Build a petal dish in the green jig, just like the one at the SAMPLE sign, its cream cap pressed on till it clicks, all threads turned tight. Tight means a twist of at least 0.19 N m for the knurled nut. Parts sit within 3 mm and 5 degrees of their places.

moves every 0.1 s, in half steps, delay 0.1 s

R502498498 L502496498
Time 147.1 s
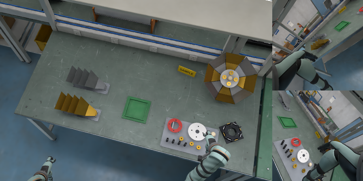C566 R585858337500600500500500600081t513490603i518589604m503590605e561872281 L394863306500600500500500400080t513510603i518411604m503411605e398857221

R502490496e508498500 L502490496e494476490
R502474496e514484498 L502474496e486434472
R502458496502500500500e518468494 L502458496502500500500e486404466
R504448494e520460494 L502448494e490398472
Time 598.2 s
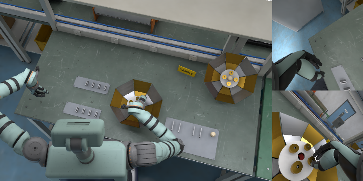C566 R505899407502600502534497594011t512527605i520551605m505551605e548875337 L367875414560580499579441516016t513475605i520446605m506446606e328792359

R500496498498396504500
R500494498498396504500
R500496498500398504500
R502496500500398504500
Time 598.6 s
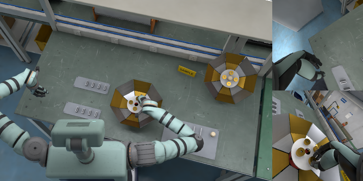C566 R505899407501600501457500590011t512527605i520551605m505551605e570853337 L367875414560580499579441516016t513475605i520446605m506446606e328792359

R504496502500400504500e512440536
R504494504500400504500
R500494504500398502500
R498494502498398502500
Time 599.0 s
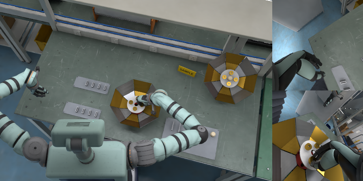C566 R506899407500600501406499535012t512527605i520551605m505551605e573840344 L367875414559580499579441516016t513475605i520446605m506446606e328792359

R498494500498398502500
R496494500498398502500
R496496498498400502500
R498496500500404500500
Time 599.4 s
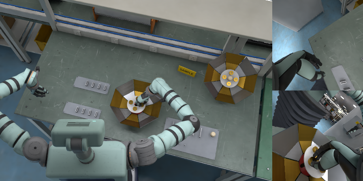C566 R505899407498600499409498459012t512527605i520551605m505551605e565842358 L367875414559580499579441516016t513475605i520446605m506446606e328792359

R500496500500410498500
R500496500500432498500
R498496498500460498500
R500498498500480498500
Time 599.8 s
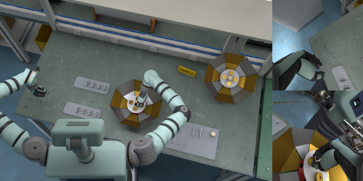C566 R505898408499600498446498416012t512527605i520551605m505551605e555841370 L366876414560580499579441516016t513475605i520446605m506446606e328792359

R500498498
hold
hold
R502502498
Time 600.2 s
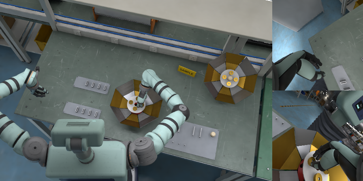C566 R505898408500600498451498413012t512527605i520551605m505551605e553841371 L367875414560580499579441516016t513475605i520446605m506446606e328792359

R502504500500502502500
R500506498
R500508498
R502508498500504500500
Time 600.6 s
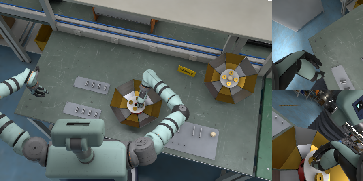C566 R505900408499600498450497413011t512527605i520551605m505550604e553842371 L367875414560580499579441516016t513475605i520446605m506446606e328792359

R502512498500508500500m500501501
R502516500500516498500t501501500
R502520500500526498500i501500501m500501502
R502520500500536500500t502501500i501501501m500501502
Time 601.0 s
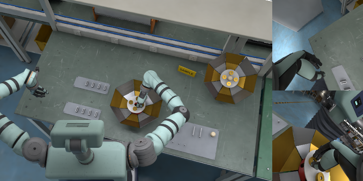C566 R505900408499600498442498418011t511527604i520550605m505551604e554842370 L366875414560580499579441515016t513475605i520446605m506446606e328792359

R502520502500544500500m500501503
R502520502500548500500t504502500i500503501m500502503
R502520504500548500500t505502500
R504520504498548498500t506502500i500503501
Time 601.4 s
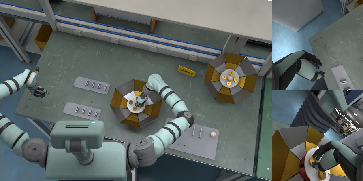C566 R505900407498600499419498441011t509527604i520550605m506551604e559843365 L366875413560580499579441515016t513475605i520446605m506446606e328792360

R504520504498548498500t507501500m499502503
R506520504500550500500
R506520504500550500500t508501500i500499499m499501503
R506520504498548498500t509501500
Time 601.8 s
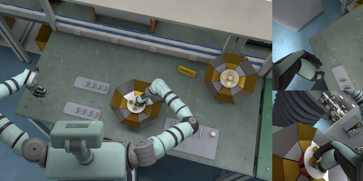C566 R505900407497600500403497474012t509528604i520552606m506552604e564844357 L366875413560580499579441515016t513475605i520446605m506446606e328792360

R506520500498548500500m498499502
R504518496500548500500t508498502
R504518494500548500500t509498502i499498500m499498500
R504518494498550500500t510497502i498498500m501498498
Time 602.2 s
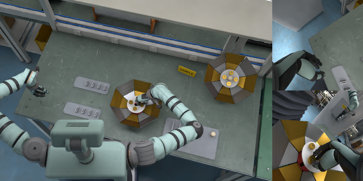C566 R505900409499600501401498510009t510530603i521552605m504553608e569843351 L366876414560580499579441516016t513475605i520446605m506446606e328792360

R504520492498548502500t511496502
R506520492500548502500t513496502m501499497
R506520494500548500500t514495502
R504520494498548500500t516495502
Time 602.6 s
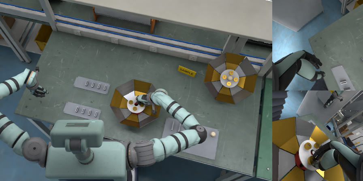C566 R505900408498600502411497545007t507531604i520550605m505551605e572841345 L366876414560580499579441516016t513475605i520446605m506446606e328792360

R504520494498550500500t517494502
R506520492498550500500t518495501i499501501e498532472
R506520494498548500500t518494501i499501501m500499500
R504522494498548498500t518494501i499501501
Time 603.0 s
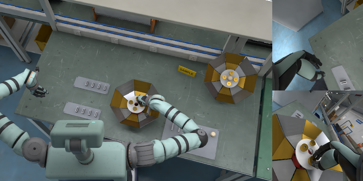C566 R505900408498600502433498574010t512529604i520550605m506552605e573843340 L366876414560580499579441516016t513475605i520446605m506446606e328792360

R504522494498550498500m500498500
R504522496500550500500
R504522496500550500500t509494500
R508520496498550498500t495500500i500503501m500497500
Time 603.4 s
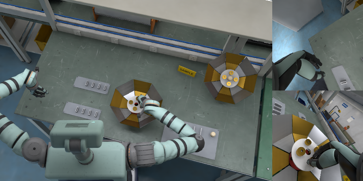C566 R505900408499600503464497593013t526524605i519548605m505553605e571851337 L366876414560580499579441516016t513475605i520446605m506446606e328792360

R510520496498548498500t490503500i500504502
R510520496498540498500t489504500i500505502
R510518496498530498500t491503500i500506502m499496500
R512518496498518498500t493503499m499495499
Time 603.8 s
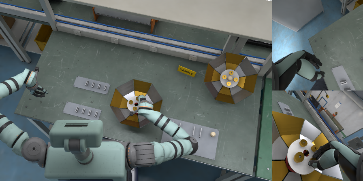C566 R504900408499600503494497600013t518525605i519548605m506553606e565860336 L366876414560580499579441516016t513475605i520446605m506446606e328792360

Rt493504499i500507502
Rt493505498i500505501m500493498
Rt494507498i500500499
R500498496i500498499m500494498
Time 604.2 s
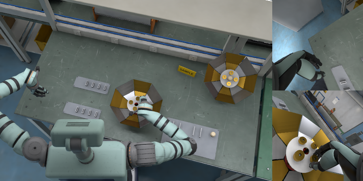C566 R506903407500600502500498600018t512523605i520556607m505552606e563863335 L367875414560580499579441516016t513475605i520446605m506446606e328792360

R498490496t498508498i500496499m500495498
R498484498i500495499
R498478498t501508498i499494499m499494497
R500478496t502506498i499496498m499497497
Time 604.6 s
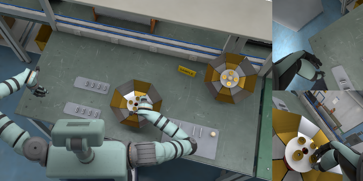C566 R506901407500600502500498600016t508525605i521556606m506551606e563863335 L367875414560580499579441516016t513475605i520446605m506446606e328792359

R500484496t504504498m499499498
R500488498t503498500i500500499m500502499
Rt502495501m501505501
R500498500500498500500t501497502i500499501m501502502
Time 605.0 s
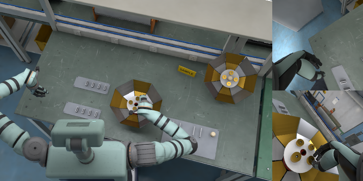C566 R506898407500600502500498600009t512530603i520552605m505550604e564862336 L367875414560580499579441516016t513475605i520446605m506446606e328792359

R500498498500486500500t501501500i500500501m500500501
R500498498500468500500t502512496i499495498m500494498
R500498498498440500500t501504499i500498499m500498499
R500498498498416502500t500497501i501500500m500501501
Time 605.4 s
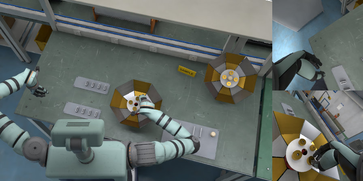C566 R505898407500600501481499598004t513533602i519550604m505549604e566859336 L367875414560580499579441516016t513475605i520446605m506446606e328792359

R502500498498402502500
R504498500500398502500e520432534
R504496502500396502500
R500494502500396502500
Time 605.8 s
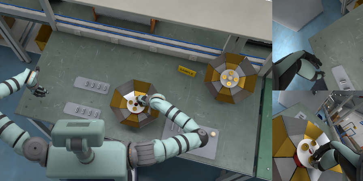C566 R506899407500600500419500559011t513528604i520551605m505551605e574843340 L367875414559580499579441516016t513475605i520446605m506446606e328792359

R498494502500396504500
R498496500498394504500
R498496498498394502500
R498496498500394500500
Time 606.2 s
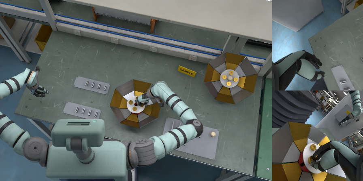C566 R506899408498600500402498483011t513527604i520551605m505551605e568842352 L367875414559580499579441516016t513475605i520446605m506446606e328792359

R498496500500398500500
R498496498498406498500
R498498498500428498500
R498498498500456498500
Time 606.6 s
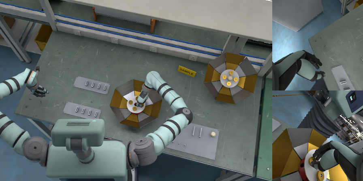C566 R505898408498600499438498422011t513527604i520551605m505551605e557842367 L367876414559580499579441516016t513475605i520446605m506446606e328792359

R500496498500478498500
hold
hold
hold
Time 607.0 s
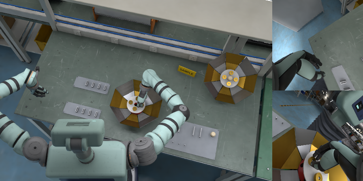C566 R505898408499600499450498413011t513527604i520551605m505551605e553841371 L367875414560580499579441516016t513475605i520446605m506446606e328792359

R498502498
R498506496
R500508496
R500508498500502500500
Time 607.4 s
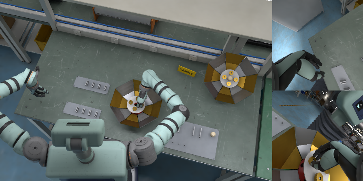C566 R505900408499600498450498413011t513527604i520551605m505551605e553842371 L367876414560580499579441516016t513475605i520446605m506446606e328792359

R500510498500504500500
R502514500500508500500
R502518500500516498500t500501500
R502520500498526498500m500502501
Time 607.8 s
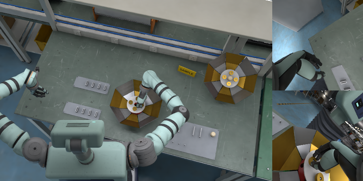C566 R505900407499600499446498416011t512527604i520551605m505550604e553843371 L366875414560580499579441515016t513475605i520446605m506446606e328792359

R502522502498536500500t501506498i499497499m500499500
R502522502500544500500t502512496i499495498m500496499
R502520500498548500500t503517494i498491497m499493498
R504520500498548500500t505522491i498489496m499489497
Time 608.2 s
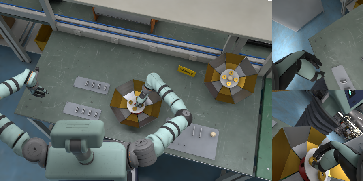C566 R505900407499600499424498435009t510529603i520550604m506551603e557844366 L366875414560580499579441515016t513475605i520446605m506446606e328793360

R504520502500548500500t506525489i497489496m499488496
R500520502500548500500t507522491
R500518502500548500500t508516494i497491497m500500501
R500518502500550500500t508510497i497494498m500503502
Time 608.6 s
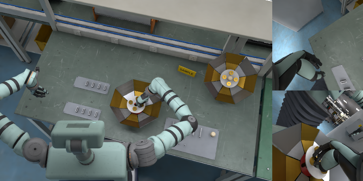C566 R505900407498600499406498465001t505532602i521550604m505542600e563844359 L367875414560580499579441515016t513475605i520446605m506446606e328793360

R498518504500550500500t509505499i498496499m500505502
R500516504500548498500t510502500i498498500m500505502
R502516504500548500500t510500502i498500501m500506503
R502516506500550500500t511499502i498501501m500506503
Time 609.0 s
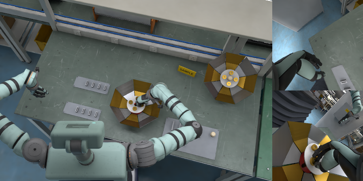C566 R505900407498600500400498501002t503532602i522548604m505545602e568844352 L366875413560580499579441515016t513475605i520446605m506446606e328793360

R502518504500550500500t509498502i498501501
R504518502500548500500t509497502i499501501m500505503
R506518502500550500500i499502501
R506518502498550500500t509497502m500505503e506510474
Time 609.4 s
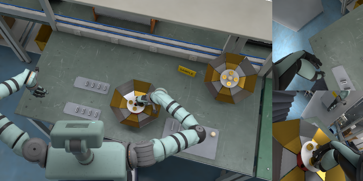C566 R504900407498600501407498537005t504531603i521548604m505547603e572842346 L366875414560580499579441516016t513475605i520446605m506446606e328793359

R508518500498548498500
R508520498500548498500
R508520498500548500500
R508520500498550500500t507500501m500502502
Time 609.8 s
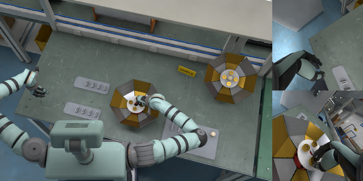C566 R504900407499600502426498567007t506529603i520549604m505550603e573843341 L366876414560580499579441516016t513475605i520446605m506446606e328792360

R508520500498550500500t507501500m500500501
R508520498498548500500t507502500i500501500
R508520498498550500500t507502500
R508520496498550500500t507505499i499498499m500498500
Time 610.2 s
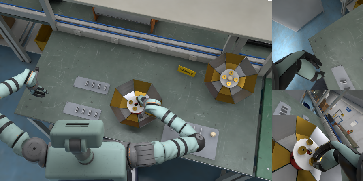C566 R505900408499600502455497589007t506530603i520549604m505550603e571849337 L366875414560580499579441516016t513475605i520446605m506446606e328792360

R506520496498550498500t507508498i499497499m500497500
R506520496498548498500t508510497i499496499m500496499
R506520496498540500500t509512497i498495499m499494499
R508518494496532500500
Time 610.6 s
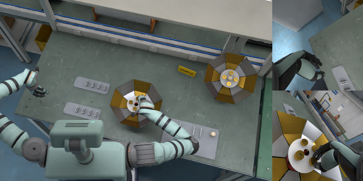C566 R504900408500600503489497599007t503530602i520548604m506551603e566859335 L366876414560580499579441516016t513475605i520446605m506446606e328792360

R508518494496518500500
Rt511510498i499497499m499494500
R508518494498504500500t511508498i499498499m499496500
Rt511506499i499499500m499496501
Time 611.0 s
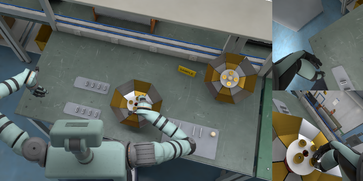C566 R504900408500600503499497600006t502531602i520548604m506551603e563863335 L366876414560580499579441516016t513475605i520446605m506446606e328792360

Rt511504500i499500500m499497501
hold
R508512494
R510504494
R508498494i500499500
R508492496
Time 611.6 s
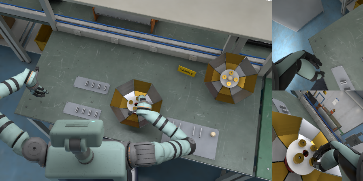C566 R504900407500600503499497600009t507530603i519549605m506552604e563863335 L366876414560580499579441516016t513475605i520446605m506446606e328792360

R506490496t503502499i500499499m500499500
R502490498t501498500i500501500m500503501
R498494498t500492502i500505501m501505502
R498496498500498500500t500496502i500503501m500502501
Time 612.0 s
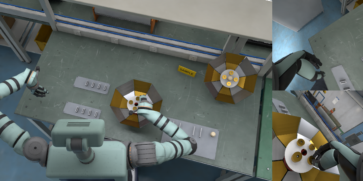C566 R506899407500600502500498600005t513532603i520549604m505549604e563863335 L367875414559580499579441516016t513475605i520446605m506446606e328792359

R498496500500486500500t500498501i500500501
R498498504500468500500i500498500m500499500
R496500506498440500500
R494500508498416500500
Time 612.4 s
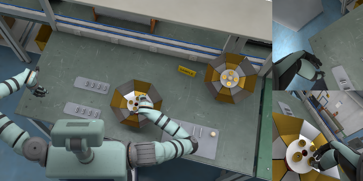C566 R505898408500600502488498599011t512528604i520552606m505551605e565860336 L366875414560580499579441516016t513475605i520446605m506446606e328792359

R494498512500402502500
R494496514500396502500e515442544
R494494516500396502500e493468552
R492496518500396504500e475492560
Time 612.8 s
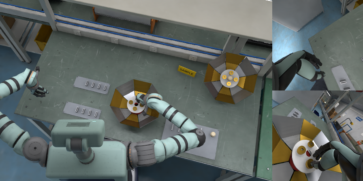C566 R503899410501600501425500566011t513528604i520551605m505551605e571846343 L367875414559580499579441516016t513475605i520446605m506446606e328792359

R490494516498396504500e457506571
R490494514498394502500
R490496514500394502500
R488496514500394502500
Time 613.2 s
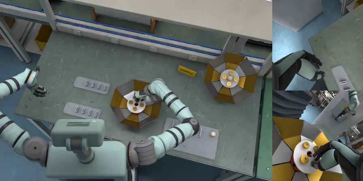C566 R502899414499600500400499493011t513528604i520551605m505551605e563845358 L367875414559580499579441516016t513475605i520446605m506446606e328792359

R488496512500398500500
R490496512500408498500
R494496508500430498500
R496496504500456498500
